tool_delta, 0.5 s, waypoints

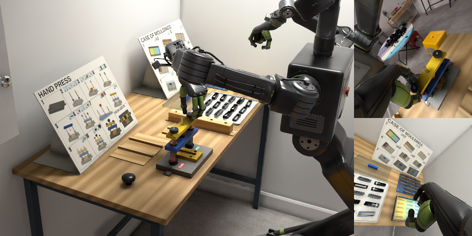R 376 595 1958, 0 100 0, -70 0 72, 15, tips 17 26 106, 17 68 108, 7 44 74, -10 40 66, -21 39 60. L 62 674 1446, 0 100 1, -63 -1 78, 33, tips 19 -23 124, 25 -71 125, 6 -70 125, -10 -43 57, -22 -41 52. Base. Camera 828, 1 43 90, 100 -2 0

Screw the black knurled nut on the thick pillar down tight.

R499500500500500500499t500500500i500500500m500500500r500500500l500500500 L500500494500500484503t496501500i499499500m500498500r500503507l501502507 B500500500
